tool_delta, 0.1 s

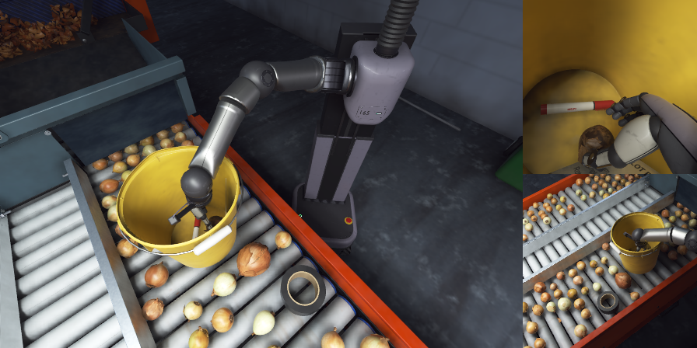R -188 641 321, 23 92 -31, -61 39 69, 62, tips 12 4 105, 18 77 106, 3 81 106, -11 77 102. Camera 1620, -2 79 61, 100 3 0

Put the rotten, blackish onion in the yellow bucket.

R495482448500500500513t501491500i500506500m500503500r500507500
